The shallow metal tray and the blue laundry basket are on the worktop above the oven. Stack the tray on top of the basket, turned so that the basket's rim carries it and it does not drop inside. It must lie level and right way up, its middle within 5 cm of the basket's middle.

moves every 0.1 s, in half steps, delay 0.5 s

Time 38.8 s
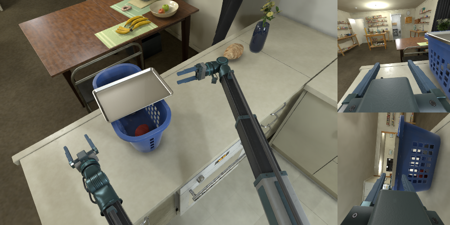C552 R504683442407500463500600500046e565683439 L393694361439517578579500561080e447683293

hold
hold
hold
hold
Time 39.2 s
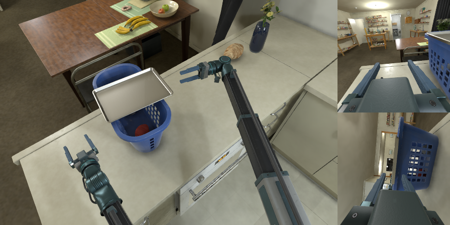C552 R507683443407500462500600500046e568683441 L393694361440517578579500561080e447683293

hold
hold
hold
hold
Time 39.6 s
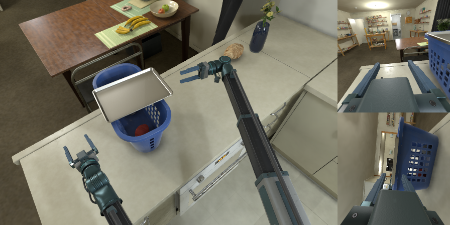C552 R507683443407500462500600500046e568683441 L393694361440517578579500561080e447683293

hold
hold
hold
hold
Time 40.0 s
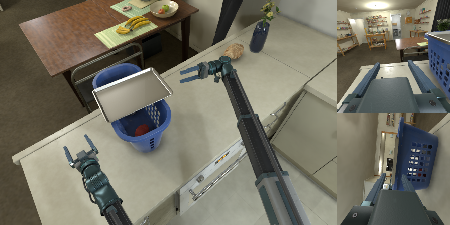C552 R507683443407500462500600500046e568683441 L393694361440517578579500561080e447683293

done
